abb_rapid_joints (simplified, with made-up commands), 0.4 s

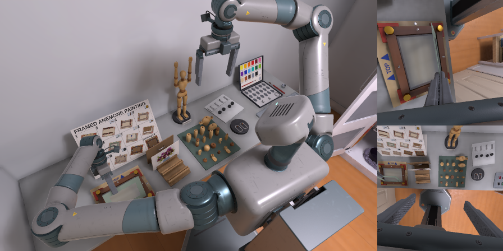R joints 138 18 -93 94 -43 99 -102, 442 -22 601, 0 0 -100, 0 -100 0, 128. L joints 66 71 -78 104 97 -103 -50, 409 470 128, -46 -5 -88, -88 -11 47, 0. Torso joints 692. Base. Camera -121 415 1132, 56 -33 -76, -47 -88 5
T_ROB_R: MoveAbsJ [138.1,18.2,-92.7,94.1,-43.3,98.6,-101.5], v10, fine, tool0;
T_ROB_R: g_MoveTo 128.0;
T_ROB_L: MoveAbsJ [66.0,70.9,-77.8,103.6,97.5,-103.0,-49.8], v10, fine, tool0;
T_ROB_L: g_MoveTo 0.4;
Set_torso [692.2];
Set_base [0.0,0.0,0.0];

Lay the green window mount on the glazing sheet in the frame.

T_ROB_L: MoveAbsJ [65.7,70.9,-77.9,103.2,97.3,-102.7,-50.2], v10, fine, tool0;
T_ROB_L: g_MoveTo 0.0;
Set_base [0.0,-0.1,0.0];
